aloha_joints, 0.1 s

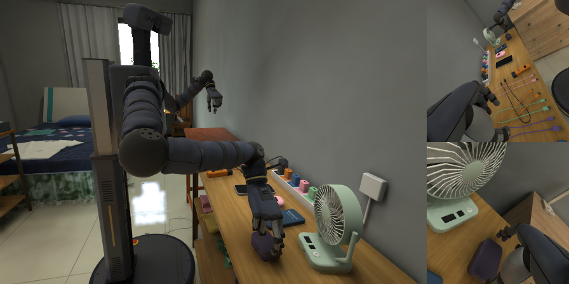R joints 3 75 -21 113 36 -97 112, 387 -516 50, -5 0 -100, 10 -100 -1, 91, tips 15 -6 125, 23 100 126, 6 100 126, -10 40 66, -21 39 60. L joints 36 58 -5 120 102 -99 -25, 400 269 274, 0 0 -100, -29 96 0, 28, tips 15 -17 124, 15 -76 125, 7 -43 74, -10 -40 66, -21 -39 60. Torso joints 677. Base. Camera 139 -950 442, 21 94 -28, 98 -21 3
[0.620, 1.015, -0.091, 2.098, 1.772, -1.729, -0.445, 0.29, 0.015, -0.017, 0.124, 0.015, -0.076, 0.125, 0.007, -0.043, 0.074, -0.010, -0.040, 0.066, -0.021, -0.039, 0.060, 0.057, 1.305, -0.369, 1.975, 0.630, -1.697, 1.963, 0.94, 0.015, -0.006, 0.125, 0.023, 0.100, 0.126, 0.006, 0.100, 0.126, -0.010, 0.040, 0.066, -0.021, 0.039, 0.060, 0.677, 0.000, 0.000, 0.000]

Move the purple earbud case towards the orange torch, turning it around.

[0.618, 1.016, -0.089, 2.099, 1.772, -1.728, -0.446, 0.29, 0.015, -0.017, 0.124, 0.015, -0.076, 0.125, 0.007, -0.043, 0.074, -0.010, -0.041, 0.066, -0.021, -0.039, 0.060, 0.062, 1.258, -0.402, 1.937, 0.579, -1.685, 1.954, 0.94, 0.015, -0.006, 0.124, 0.023, 0.100, 0.126, 0.006, 0.100, 0.126, -0.010, 0.040, 0.066, -0.021, 0.039, 0.059, 0.677, 0.000, 0.000, 0.000]
